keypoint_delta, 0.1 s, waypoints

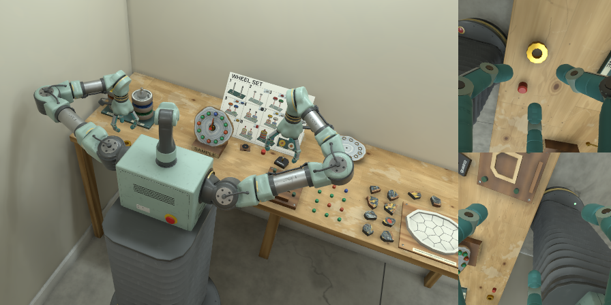R 317 1097 1157, -1 100 0, -50 0 -86, 110, tips 0 -63 147, 54 31 147, -54 31 147. L -348 1279 1429, 0 100 0, -42 0 91, 54, tips 0 35 146, 30 -18 147, -30 -17 147. Base. Camera 1409, 7 70 71, 100 -10 0

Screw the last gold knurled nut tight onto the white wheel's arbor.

R500500500502500504498500496t500499500i501500500m500501500 L500530500498500504502500496t500500500i500500500m499500500 B500500500
